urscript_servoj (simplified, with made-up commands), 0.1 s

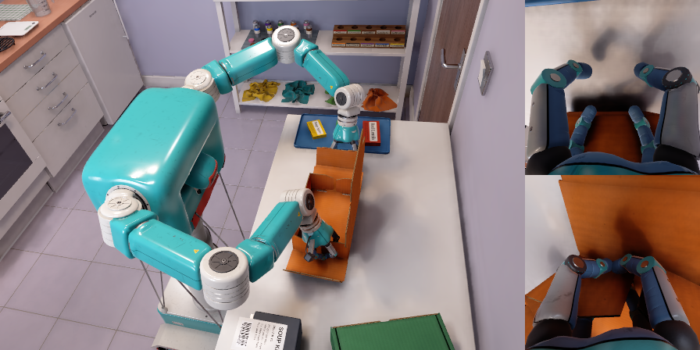R joints 89 43 -86 103 68 -73 -52, 517 -117 11, 39 -1 -92, -66 69 -29, 1, tips 0 -9 120, 7 0 118, 0 6 118, -7 0 119. L joints 93 62 -94 89 -63 64 80, 515 231 38, -1 -30 -96, 74 64 -21, 65, tips 0 40 123, 38 0 123, 0 -38 123, -39 0 123. Torso joints 381. Base. Camera 592 -751 973, -25 66 -71, 96 24 -11
right: servoj([1.5589, 0.7535, -1.4954, 1.8013, 1.1860, -1.2811, -0.9133])
right: rq_move(253)
right: set_thumb([0.000, -0.009, 0.120])
right: set_index([0.007, 0.000, 0.118])
right: set_middle([0.000, 0.006, 0.118])
right: set_ring([-0.007, 0.000, 0.119])
left: servoj([1.6176, 1.0841, -1.6349, 1.5619, -1.1006, 1.1095, 1.3979])
left: rq_move(124)
left: set_thumb([0.000, 0.040, 0.123])
left: set_index([0.038, 0.000, 0.123])
left: set_middle([0.000, -0.038, 0.123])
left: set_ring([-0.039, 0.000, 0.123])
set_torso([0.381])
set_base([0.000, 0.000, 0.0000])

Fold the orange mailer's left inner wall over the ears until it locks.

right: servoj([1.5360, 0.7448, -1.5229, 1.8109, 1.1243, -1.2670, -0.8741])
right: rq_move(255)
right: set_thumb([0.000, 0.015, 0.101])
right: set_index([-0.022, 0.000, 0.091])
right: set_middle([0.000, -0.025, 0.089])
right: set_ring([0.023, 0.000, 0.091])
left: servoj([1.5480, 1.0960, -1.5617, 1.5502, -1.0105, 1.0431, 1.3201])
left: rq_move(102)
left: set_thumb([0.000, 0.045, 0.123])
left: set_index([0.045, 0.000, 0.123])
left: set_middle([0.000, -0.045, 0.123])
left: set_ring([-0.045, 0.000, 0.123])
